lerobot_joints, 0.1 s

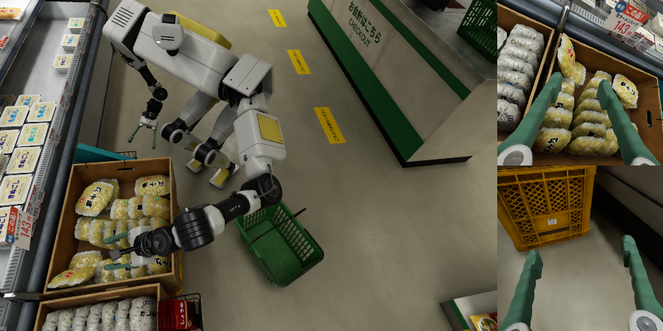R joints 17 48 -70 90 59 19 -155, 283 -313 276, 84 35 -40, 45 -87 18, 124. L joints 116 44 -42 74 -76 5 -102, 835 284 720, 40 -65 -64, -64 -70 31, 56. Torso joints 76. Camera 884 698 1561, -54 -27 -80, -56 82 11
{"right_j1.pos": 16.6, "right_j2.pos": 48.2, "right_j3.pos": -70.0, "right_j4.pos": 89.5, "right_j5.pos": 59.2, "right_j6.pos": 18.5, "right_j7.pos": -155.0, "right_grip.pos": 100, "left_j1.pos": 116.1, "left_j2.pos": 44.1, "left_j3.pos": -42.2, "left_j4.pos": 74.0, "left_j5.pos": -75.9, "left_j6.pos": 5.3, "left_j7.pos": -102.0, "left_grip.pos": 46, "t1.pos": 75.8}

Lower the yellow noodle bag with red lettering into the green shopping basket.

{"right_j1.pos": 15.8, "right_j2.pos": 48.3, "right_j3.pos": -68.7, "right_j4.pos": 90.4, "right_j5.pos": 58.6, "right_j6.pos": 19.0, "right_j7.pos": -155.8, "right_grip.pos": 100, "left_j1.pos": 116.4, "left_j2.pos": 44.8, "left_j3.pos": -41.7, "left_j4.pos": 75.9, "left_j5.pos": -76.2, "left_j6.pos": 5.4, "left_j7.pos": -100.8, "left_grip.pos": 46, "t1.pos": 54.0}
